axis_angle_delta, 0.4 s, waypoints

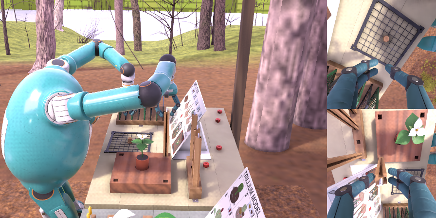R 474 -141 269, 0 -1 -100, -95 32 0, 29, tips 0 -24 145, 12 22 147, -12 22 147. L 377 178 145, -1 -1 -100, -100 -10 1, 15, tips 0 17 146, 12 -15 147, -12 -15 147. Base. Camera -59 -1603 974, 31 86 -40, 95 -33 2

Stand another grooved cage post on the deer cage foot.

right position: 0.8 -2.4 5.0; rotation: -0.47 0.87 -0.14 0.1; gripper: 3.8; thumb: 0.0 -0.4 0.0; index: 0.0 0.5 0.0; middle: 0.0 0.4 0.0
left position: 0.0 0.0 0.0; gripper: 1.5; thumb: 0.0 0.0 0.0; index: 0.0 -0.1 0.0; middle: 0.0 -0.1 0.0
